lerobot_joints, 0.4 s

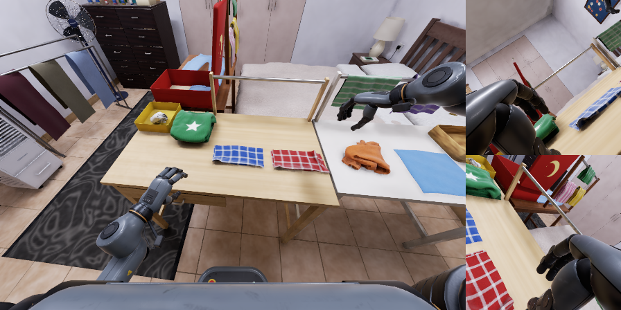R joints 83 104 -97 91 -48 38 142, 576 -407 1048, 8 3 -100, 92 39 8, 36, tips 17 20 124, 26 73 125, 6 73 125, -15 73 121. L joints -42 30 -12 127 -52 8 68, 414 190 894, 65 -27 -71, -65 27 -71, 55, tips 17 -11 123, 27 -82 125, 6 -83 125, -16 -82 121. Torso joints 650. Base. Head 0 50. Camera 128 0 1400, 64 0 -77, 0 -100 0
{"right_j1.pos": 83.1, "right_j2.pos": 104.5, "right_j3.pos": -97.4, "right_j4.pos": 91.4, "right_j5.pos": -47.9, "right_j6.pos": 38.3, "right_j7.pos": 142.4, "right_grip.pos": 38, "right_thumb_x.pos": 17.0, "right_thumb_y.pos": 20.4, "right_thumb_z.pos": 123.7, "right_index_x.pos": 25.9, "right_index_y.pos": 73.0, "right_index_z.pos": 124.8, "right_middle_x.pos": 5.6, "right_middle_y.pos": 73.0, "right_middle_z.pos": 124.5, "right_ring_x.pos": -14.9, "right_ring_y.pos": 73.3, "right_ring_z.pos": 121.1, "left_j1.pos": -41.6, "left_j2.pos": 30.0, "left_j3.pos": -12.3, "left_j4.pos": 127.0, "left_j5.pos": -51.6, "left_j6.pos": 8.2, "left_j7.pos": 68.3, "left_grip.pos": 57, "left_thumb_x.pos": 16.8, "left_thumb_y.pos": -11.0, "left_thumb_z.pos": 123.4, "left_index_x.pos": 26.8, "left_index_y.pos": -82.1, "left_index_z.pos": 124.5, "left_middle_x.pos": 5.6, "left_middle_y.pos": -82.6, "left_middle_z.pos": 124.8, "left_ring_x.pos": -15.8, "left_ring_y.pos": -82.5, "left_ring_z.pos": 120.9, "t1.pos": 649.8, "forward.pos": 0.0, "left.pos": 0.0, "turn_left.pos": 0.0, "pan.pos": 0.0, "tilt.pos": 50.0}

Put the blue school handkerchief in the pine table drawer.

{"right_j1.pos": 83.0, "right_j2.pos": 104.5, "right_j3.pos": -97.3, "right_j4.pos": 91.4, "right_j5.pos": -47.9, "right_j6.pos": 38.3, "right_j7.pos": 142.3, "right_grip.pos": 38, "right_thumb_x.pos": 16.8, "right_thumb_y.pos": 19.7, "right_thumb_z.pos": 123.7, "right_index_x.pos": 26.0, "right_index_y.pos": 73.0, "right_index_z.pos": 124.9, "right_middle_x.pos": 5.6, "right_middle_y.pos": 73.0, "right_middle_z.pos": 124.6, "right_ring_x.pos": -15.1, "right_ring_y.pos": 73.7, "right_ring_z.pos": 121.2, "left_j1.pos": -41.6, "left_j2.pos": 30.1, "left_j3.pos": -12.3, "left_j4.pos": 127.1, "left_j5.pos": -51.7, "left_j6.pos": 8.0, "left_j7.pos": 68.3, "left_grip.pos": 58, "left_thumb_x.pos": 17.0, "left_thumb_y.pos": -11.5, "left_thumb_z.pos": 123.4, "left_index_x.pos": 26.7, "left_index_y.pos": -82.5, "left_index_z.pos": 124.5, "left_middle_x.pos": 5.6, "left_middle_y.pos": -82.3, "left_middle_z.pos": 124.8, "left_ring_x.pos": -15.6, "left_ring_y.pos": -82.0, "left_ring_z.pos": 120.9, "t1.pos": 649.8, "forward.pos": -14.9, "left.pos": -1.4, "turn_left.pos": 11.5, "pan.pos": 0.0, "tilt.pos": 50.0}
